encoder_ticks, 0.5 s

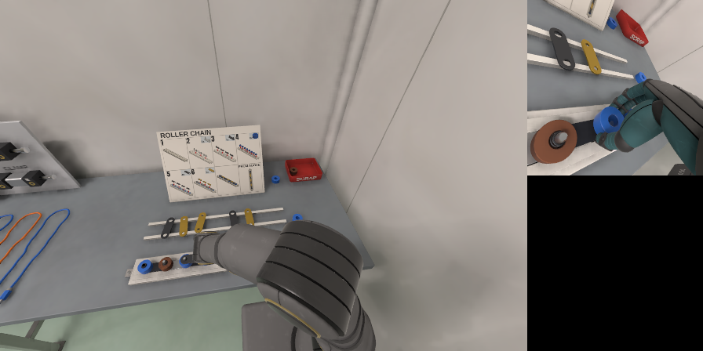R joints -80 14 -30 129 -38 53 127, 331 173 53, 0 0 -100, 65 -76 0, 33, tips 12 15 104, 18 61 105, 4 61 105. Torso joints 552. Base. Head -8 43. Camera 21 148 670, 72 -10 -68, -14 -99 0
1133,2212,1707,3511,1618,2650,3498,33,12,15,104,18,61,105,4,61,105,552,0,0,2048,1958,2538

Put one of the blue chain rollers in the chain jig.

1127,2202,1709,3525,1613,2651,3511,18,15,29,102,17,52,104,4,54,103,552,0,0,2048,1958,2538
